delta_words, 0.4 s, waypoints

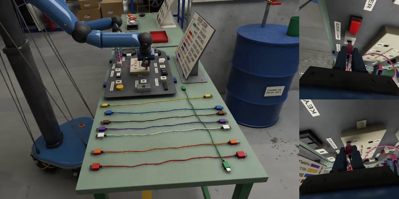R -42 541 1173, -3 84 55, -100 0 -5, 18. L -225 540 1319, 3 82 -57, 100 0 5, 18. Base. Camera 634, -2 56 83, 100 4 0

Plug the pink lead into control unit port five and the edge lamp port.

R down 2 away 1 close 18 L left 1 down 1 away 1 close 18 B500500500
